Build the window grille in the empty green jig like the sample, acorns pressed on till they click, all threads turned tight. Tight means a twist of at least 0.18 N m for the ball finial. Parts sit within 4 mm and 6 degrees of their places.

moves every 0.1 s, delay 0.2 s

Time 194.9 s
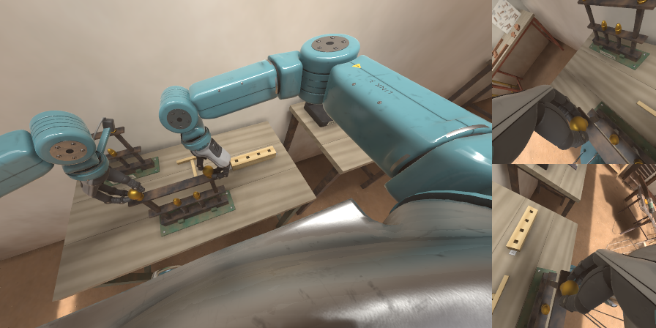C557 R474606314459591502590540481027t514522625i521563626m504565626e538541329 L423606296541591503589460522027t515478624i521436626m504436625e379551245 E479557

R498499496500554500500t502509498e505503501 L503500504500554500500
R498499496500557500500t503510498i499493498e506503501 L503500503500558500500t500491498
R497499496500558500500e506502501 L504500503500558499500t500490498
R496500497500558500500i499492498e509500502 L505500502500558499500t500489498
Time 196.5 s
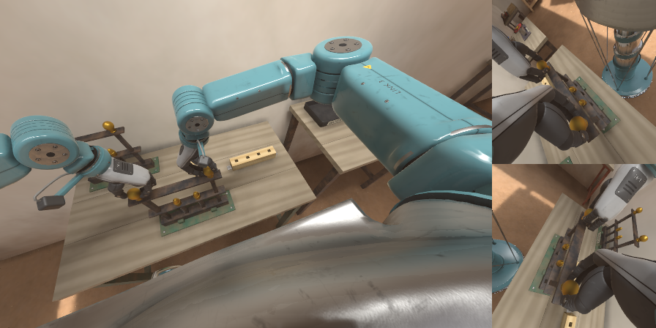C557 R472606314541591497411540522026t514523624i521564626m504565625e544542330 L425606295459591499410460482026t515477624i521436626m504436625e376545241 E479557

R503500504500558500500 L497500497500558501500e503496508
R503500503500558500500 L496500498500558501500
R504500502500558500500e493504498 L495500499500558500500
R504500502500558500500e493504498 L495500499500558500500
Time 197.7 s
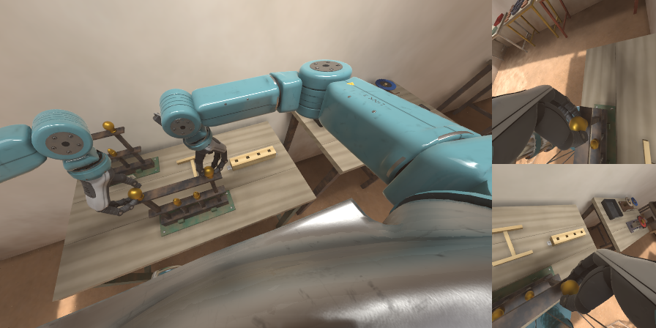C557 R474607315473591469569541559027t514523624i521564625m504565625e539550328 L423607295523591534537459584026t515477624i521436626m504436625e378543247 E479557

hold
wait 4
R500499500500498500500t501506499i500495499m500498500 L500500500500498500500t499494499i500505499m500501500
R499499500500495500500t499500500i500499500m500499500 L501500500500495500500t499500500i500501500m500501500e500496501
R499499500500487500500t500499500i500501500m500501500 L501500499500487500500t500501500i500499500m500499500
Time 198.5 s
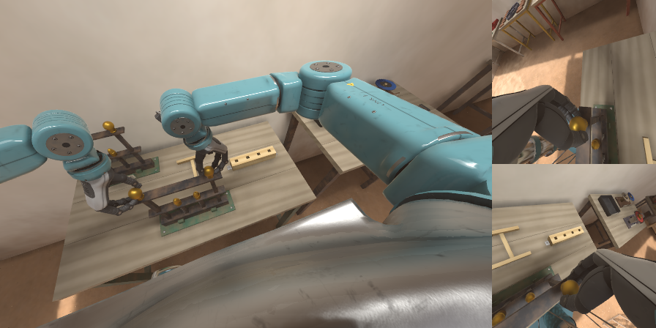C557 R474607315473591469570541559027t514523624i521564625m504565625e539550328 L423607295523591534538459583026t515477624i521436626m504436625e378543247 E479557

R498499501500477500500t500498500i500501500m500502500 L502500499500477500500t500502500i500498500m500498500
R497499501500462500500t500498500i500502500m500503500e502490502 L503500499500462500500t501502500i500498500m500497500
R496500501500450500500t500497500i500502500 L504500499500450500500t501503500i500497500m500497500
R496500500500444500500t500496500i500509499m500507500 L505500499500444500500t501505500i499490499m500491500
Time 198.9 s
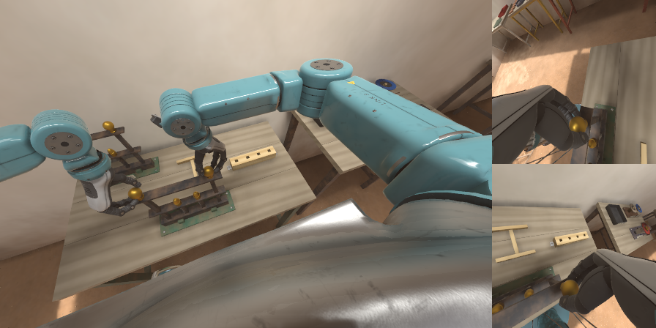C557 R473606315482591463553541575031t515521625i521566626m503567625e539548329 L423606295513591539516459590031t514479624i521434626m504434625e378542247 E479557

R496500498500442500500t500498500e506489503 L505500499500442500500t500502500i500491499m500493500
R496500498500442501500t501500500i500506500 L505500501500442500500t500499500i500494500
R496500497500442501500m501502500 L504500502500442500500i500499500e497499494
R497500496500442500500 L503500503500442500500
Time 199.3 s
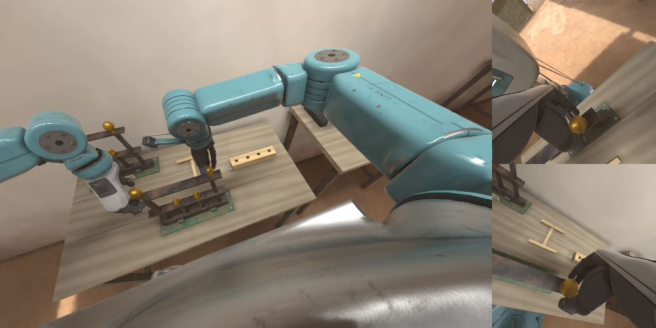C557 R473606315514591461483541590041t515518625i521574625m503573625e541543330 L424606294481591537446459573042t515483624i521426625m504426625e377544245 E479557

R498500496500442500500t500501500 L503499504500443500500
R499500495500443500500e505496501 L502500504500443499500
R500500495500443500500e504496501 L501500504500442499500
R501500495500442500500e503498501 L500500504500442500500
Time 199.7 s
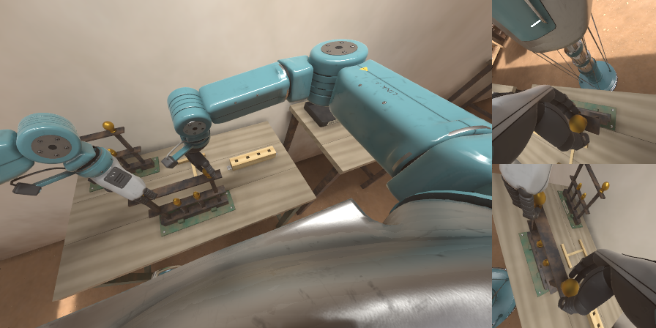C557 R472606314538591485422541547041t515519625i521575626m504574625e543542330 L425606295460591511409459509041t515481624i521426625m504425625e376544242 E479557

R502500496500442500500e501501500 L500500505500442500500
R503500497500443500500e501501500 L499500505500442500500
R503500497500443500500 L498500504500442500500
R504501497500442500500 L497500503500442500500
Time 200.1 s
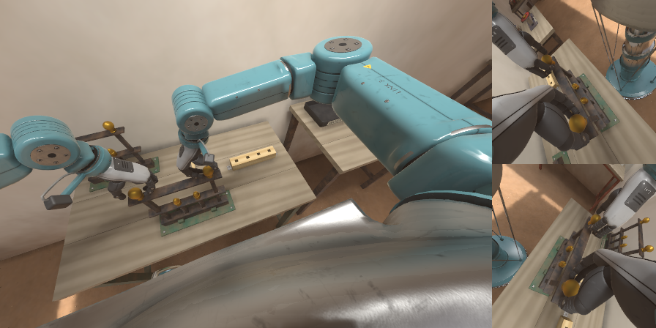C557 R473606313537591518413541474040t515519625i521575626m504574625e544542330 L425607296465591477433459439040t515481624i521426625m504425625e376545241 E479557

R504500498500442500500 L496500503501443500500
R505500499500442500500e495500499 L496500502501443500500e501502503
R505500500500442500500e494499499 L496500500500442500500e502501504
R505500502500442500500e494499499 L495500500500442500500e503503505
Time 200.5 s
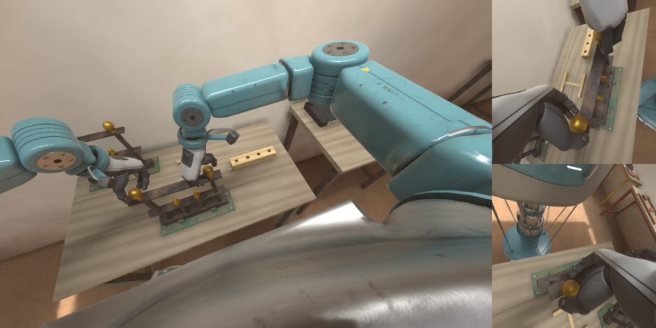C557 R474606313512591539460541418040t515519625i521575626m504574625e543543330 L424607296493591459500459409040t515481624i521426625m504425625e376546242 E479557

R504500502500442500500e493499499 L495500499500442500500e503505505
R503500504500442500500e493498499 L496500498500442500500e503505505
R503500504500442500500e493497499 L496500497500442500500e504506505
R502500504500442500500e494496499 L497500497500442500500e504506505
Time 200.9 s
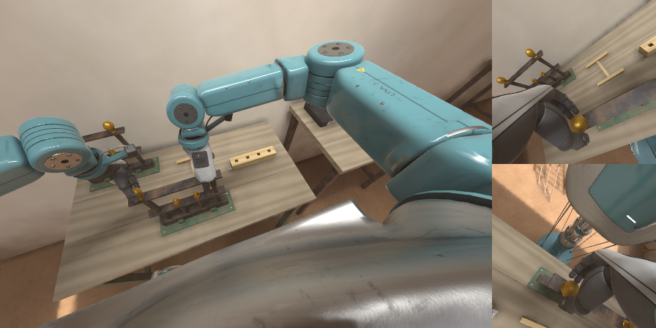C557 R474606313478591535535540415040t515519625i521575626m504574625e540542330 L424606296526591468568459439040t515481624i521426625m504425625e377548244 E479557

R501500504501444501500e495495499 L498501496500444500500
R500500504501454500500e495496499 L499500497500454501500
R500500503500467500500e498495500 L500500497500467501500
R500500502500482500500 L500500498500482500500
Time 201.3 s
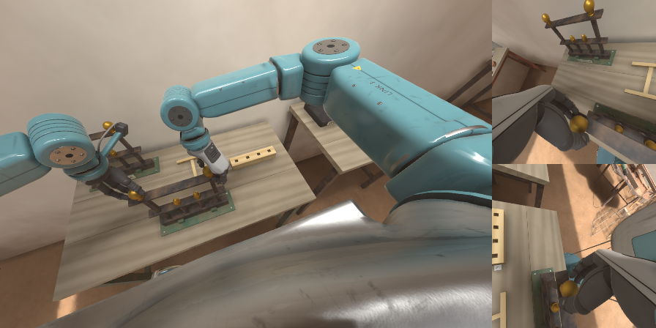C557 R474607314459591509585541467040t515519625i521575626m504574625e538541329 L423607296541591497591459507040t515481624i521426625m504425625e379550245 E479557

R500500500500493500500
hold
hold
hold
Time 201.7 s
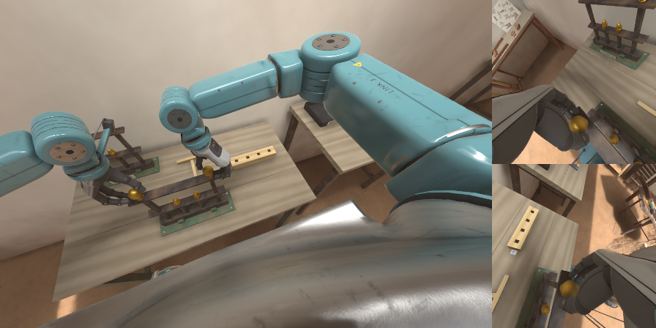C557 R474606314459591499591541488040t515519625i521575626m504574625e538540329 L423606295541591506587459528040t515481624i521426625m504425625e379551245 E479557

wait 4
R500501500t500506500i500494500m500495500 Lt500495500i500505500m501505500
hold
Rt500502500i500493500m500495500 Lt500495500i500505500m500505500
R500500500t500499500i500493500m500495500 Lt500501500i500505500m500505500
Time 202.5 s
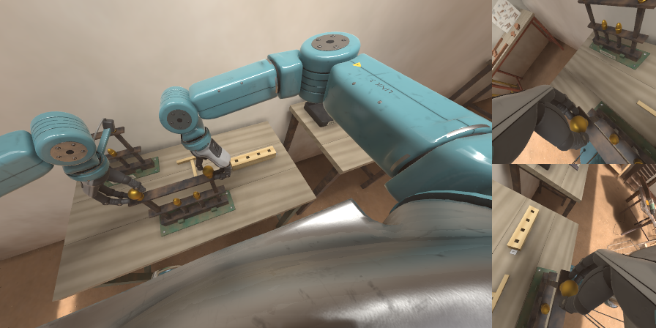C557 R474606314459591499590541488034t515522625i521571626m504571625e538540329 L423606295541591506587459527034t515478624i521429625m504429625e379551245 E479557

Ri500493500m500495500 Li500505500m500505500
Ri500493500m500495500 Li500505500m500505500
Ri500499500m500495500 Li500499500m500506500
Ri500500499m500495500 Li500499500m500506500
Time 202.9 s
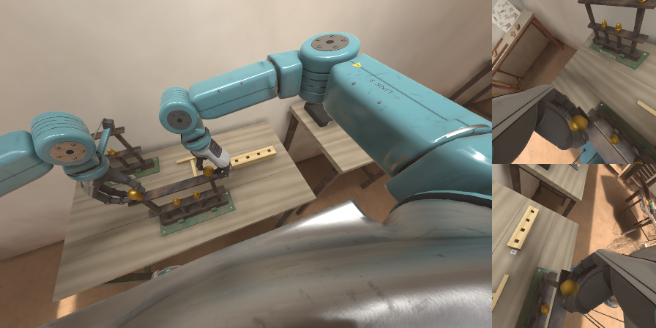C557 R474607314459591499591541488030t515520625i521564626m504565626e538540329 L423606295541591506587459527030t515479624i521433626m504434626e379551245 E479557

Rt500504500i500495499m500499500 Lt500496499i500503499m500501499
Rt500508499i499491498m500499499 Lt501491499i500507499m500501499
Rt501512498i499489498m500498498 Lt501488498i500509498m500503498
Rm500497498 Lt501490498i500506498
R500500499500506500500t501510498i500492498 L500500501500506500500t501493499i500505499
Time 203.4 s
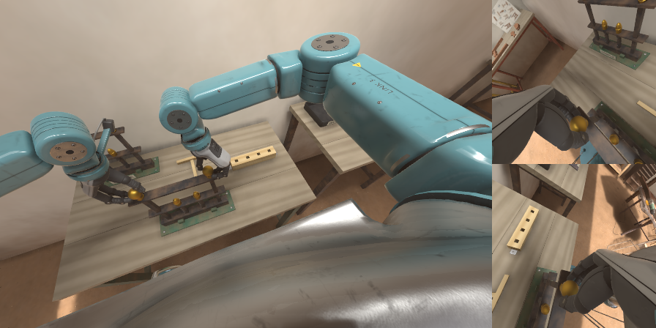C557 R474607314459591499591541488028t515521625i521563626m504564626e538540329 L423606295541591506587459527028t515478624i521435625m504435626e379551245 E479557

R500500498500517500500 L500500502500517500500
R500499497500532500500m500498499 L501500503500532500500t500493499m500503499
R499499496500546500500 L501500504500546500500
R498500496500555500500e506504501 L502500504500554500500
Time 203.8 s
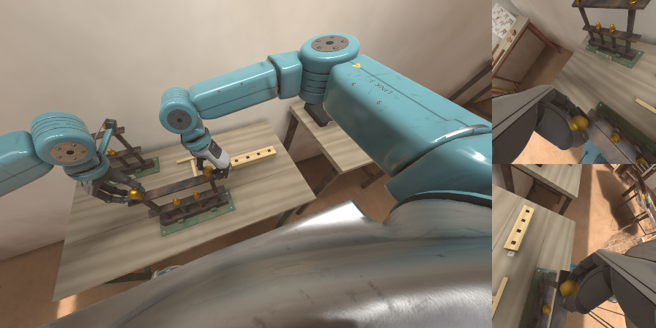C557 R474607314459591506587541473027t515521625i522563626m504564625e538541329 L423606296541591499590459513027t516477624i522435626m504436626e379550245 E479557

R498500496500558500500e506503501 L503500504500557500500
R497500496500558500500e506503501 L504500503500558500500
R496500497500558500500e509501502 L505500502500558500500
R496499498500558500500 L505500500500558500500t499492498i499506498
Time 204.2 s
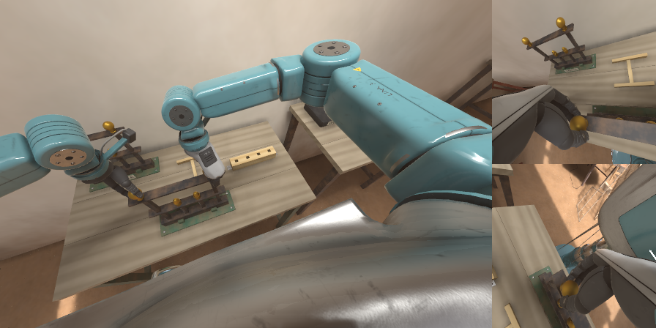C557 R474607314475591533543541419027t514521625i522563626m504564625e540543329 L424607296529591470573459446027t516477624i522435626m504436626e377548244 E479557

R496499499500558500500 L505500500500558500500t499493499i499505499e496493494
R495500500500558500500t503510498i499491497m500497499 L504500499500558499500t499492498i499506498e497493495
R496500501500558501500t503509498i499493497 L504500498500558499500t499493499i500505499e497495495
R496500502500558501500t503510498i499492497m500496499 L504500497500558500500t499492498i500506498e498496497
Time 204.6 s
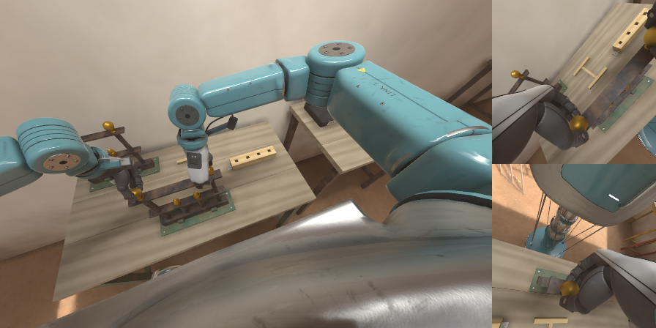C557 R473607313508591541469541414026t514522624i522562626m504564625e542543330 L425607296497591459509459409027t516477624i521435626m504436626e376546242 E479557

R496499503499558500500t503511498 L503500496500558500500t498493499i500505499
R497499504499558500500t502511498i499490497 L502500495500558500500
R498500504500558500500 L501500495500558500500
R499500504500558500500 L501500495500558500500
